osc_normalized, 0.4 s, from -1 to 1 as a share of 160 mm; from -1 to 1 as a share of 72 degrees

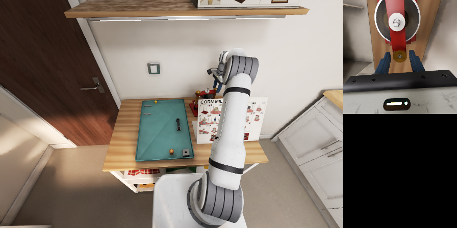R 720 -202 1056, 0 0 -100, 98 21 0, 42. Base. Head -2 50. Camera 1 147 1638, 65 -2 -76, -4 -100 0

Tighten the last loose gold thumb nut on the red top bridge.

[0.001, 0.000, -0.003, 0.000, -0.007, 0.001, 0.99, 0.000, 0.000, 0.000, 0.000, 0.000]
